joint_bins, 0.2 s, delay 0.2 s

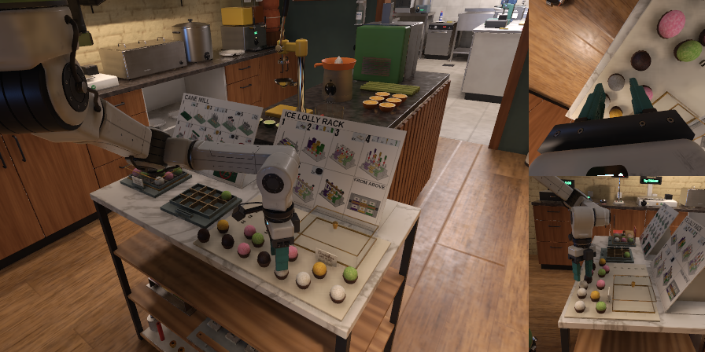R joints -53 55 101 107 -53 -91 -28, 691 -76 887, 0 1 -100, 48 87 0, 45. Torso joints 547. Base. Camera 279 -555 1450, 55 69 -47, 77 -64 -4

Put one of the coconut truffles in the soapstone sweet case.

128 127 129 126 129 130 129 122 128 128 128 128
